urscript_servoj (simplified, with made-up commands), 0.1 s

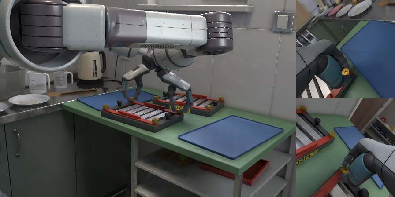R joints 116 27 -107 100 59 -99 136, 745 -100 58, 0 0 -100, 49 -87 0, 19, tips 21 38 153, 30 80 155, 6 74 153. L joints 115 29 -106 77 109 -106 -152, 716 181 58, 0 0 -100, 94 -35 0, 19, tips 21 -38 153, 30 -79 155, 6 -76 154. Torso joints 435. Base. Camera -315 -945 477, 69 67 -27, 71 -71 2
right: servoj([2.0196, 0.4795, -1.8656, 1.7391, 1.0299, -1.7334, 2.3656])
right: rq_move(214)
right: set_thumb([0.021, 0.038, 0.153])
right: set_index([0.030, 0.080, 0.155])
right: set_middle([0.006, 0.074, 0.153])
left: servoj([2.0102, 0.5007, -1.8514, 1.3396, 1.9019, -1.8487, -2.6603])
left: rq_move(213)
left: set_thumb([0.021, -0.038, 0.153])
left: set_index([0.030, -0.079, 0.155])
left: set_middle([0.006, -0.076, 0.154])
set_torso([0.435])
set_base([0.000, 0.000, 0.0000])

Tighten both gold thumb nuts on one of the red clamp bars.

right: rq_move(209)
right: set_thumb([0.021, 0.037, 0.153])
right: set_index([0.030, 0.081, 0.155])
right: set_middle([0.006, 0.076, 0.153])
left: servoj([2.0108, 0.5015, -1.8514, 1.3400, 1.9016, -1.8488, -2.6597])
left: rq_move(209)
left: set_thumb([0.021, -0.036, 0.153])
left: set_index([0.030, -0.080, 0.154])
left: set_middle([0.006, -0.077, 0.154])
set_base([0.000, 0.000, 0.0003])
